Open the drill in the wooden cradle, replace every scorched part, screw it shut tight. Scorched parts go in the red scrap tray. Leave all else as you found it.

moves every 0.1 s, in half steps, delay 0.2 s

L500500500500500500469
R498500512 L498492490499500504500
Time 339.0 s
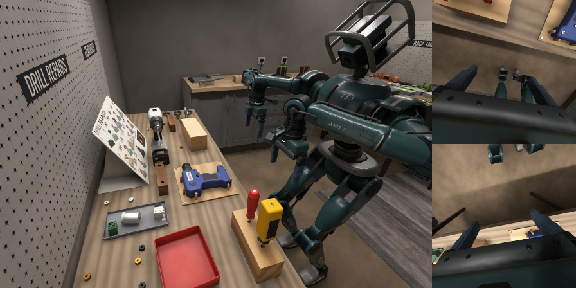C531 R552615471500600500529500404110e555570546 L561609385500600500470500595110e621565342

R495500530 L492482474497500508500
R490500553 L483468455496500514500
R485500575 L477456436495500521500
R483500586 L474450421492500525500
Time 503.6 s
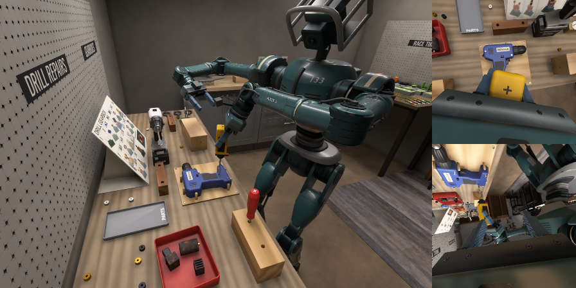C531 R499587473562550439570500571078e515560563 L508603419452588502503499600042e578553357

L501516504498506500500
hold
hold
hold
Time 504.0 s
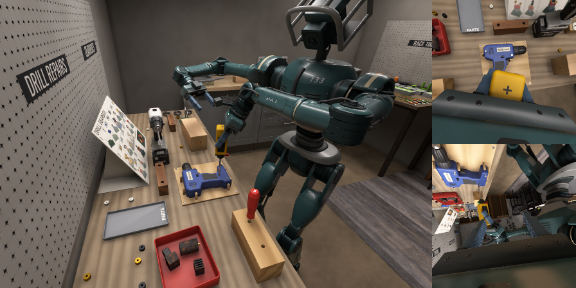C531 R499587473562550439570500571078e515560563 L508603419452588502503500600042e578553357

L500508502
L500500502
L500498500500496500500
L500498498500486500500
L500496498500480500500
L500494498500480500500
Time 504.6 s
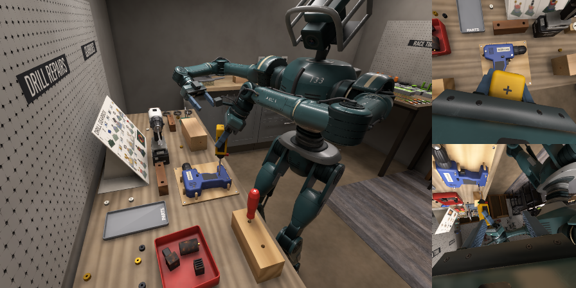C531 R499588473562550439570500571078e515560563 L508603419452588500501500600042e577552358

L500490498
L500486500
L500480500
L501476504
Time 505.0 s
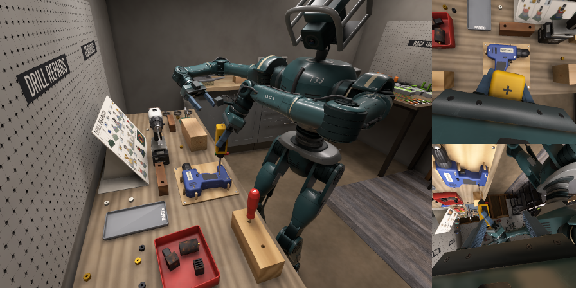C531 R499587473562550439570500571078e515560563 L508602419452588495490500599042e576551359

L503484519500504500500
L504494537500510500500e485488520
L508498556500514500500
L510500568500518500500
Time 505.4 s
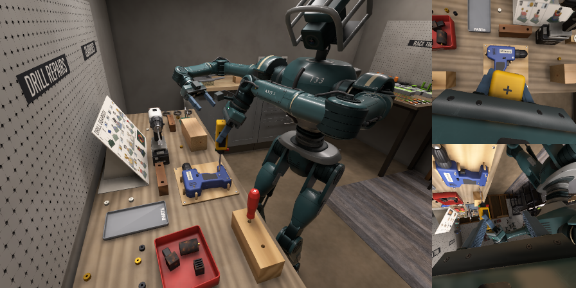C531 R499588473562550439570500571078e515560563 L508598421452588496492500600042e574549361

L509500560500516500500
L506500543500512500500
L503498523
hold
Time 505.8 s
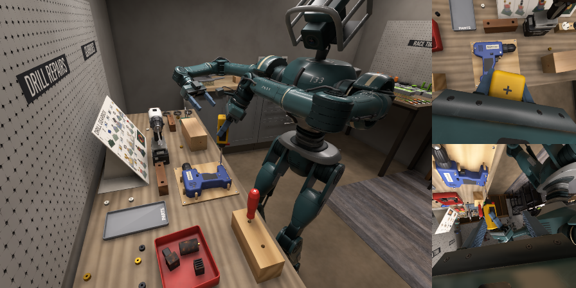C531 R499588473562550439570500571078e515560563 L510598434452588501504500600042e570549367

hold
hold
L500504500
L502510500
L502514500
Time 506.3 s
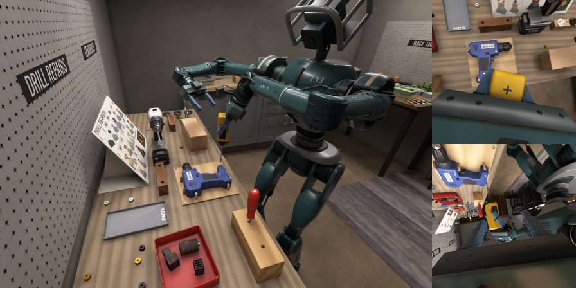C531 R499588473562550439570500571078e515560563 L510598436452588502505500600042e569549368

L500512500
L500512500
L500512500
L500514500
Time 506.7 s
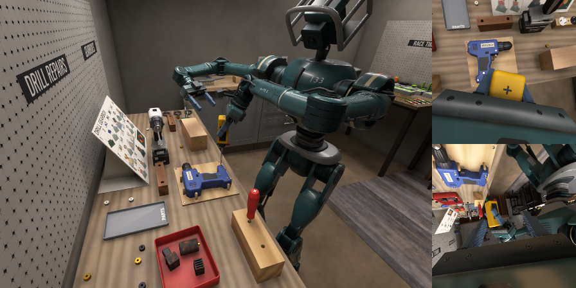C531 R499588473562550439570500571078e515560563 L510601436452588502505500600042e569551368

L500518500
hold
hold
hold
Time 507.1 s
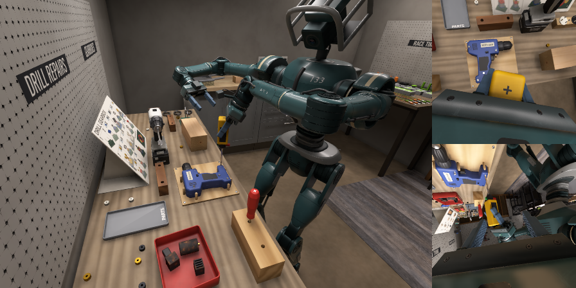C531 R499587473562550439570500571078e515560563 L510602436452588502505500600042e569551368

L498520500
hold
hold
hold
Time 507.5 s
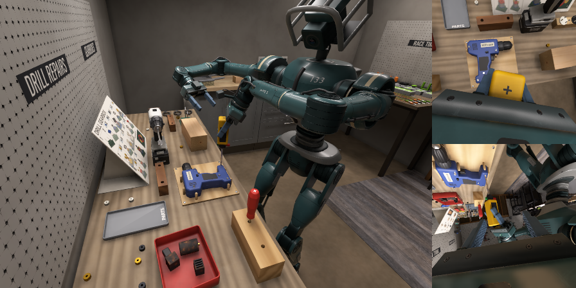C531 R499588473562550439570500571078e515560563 L510602436452588502505500600042e569551368

hold
hold
hold
L500520500
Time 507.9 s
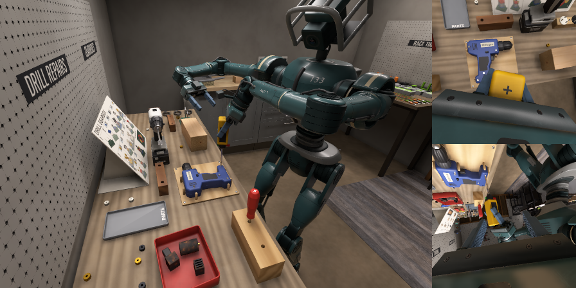C531 R499588473562550439570500571078e515560563 L510602436452588502505500600042e569551368

hold
hold
hold
hold
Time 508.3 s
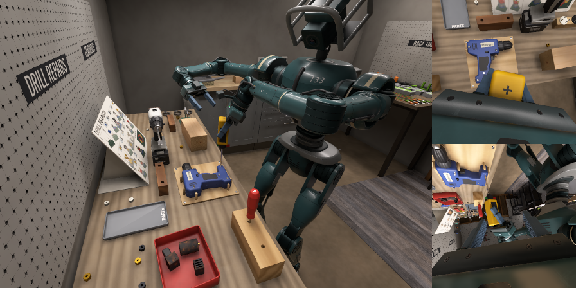C531 R499587473562550439570500571078e515560563 L510602436452588502505500600042e569551368

L498520498
hold
hold
hold
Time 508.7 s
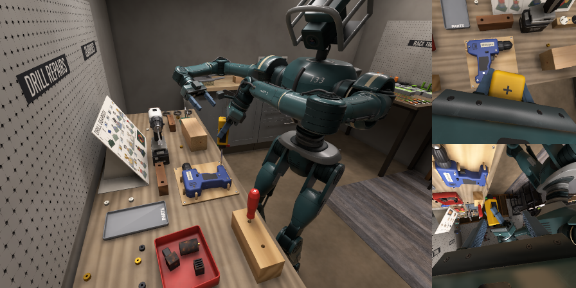C531 R499587473562550439570500571078e515560563 L510602436452588502505500600042e569552367

hold
hold
hold
L500518500
